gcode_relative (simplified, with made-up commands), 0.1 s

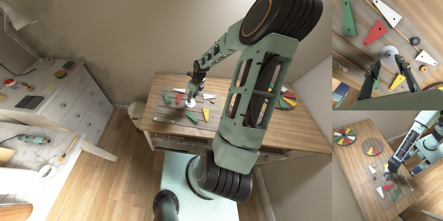R 528 33 873, 7 -1 -100, 79 -61 6, 51. Base. Camera -11 145 1507, 53 8 -84, 14 -99 0

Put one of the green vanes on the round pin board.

G91 G1 X4.1 Y27.8 Z0.0 A0.1 B-0.4 C-3.3 S50.6
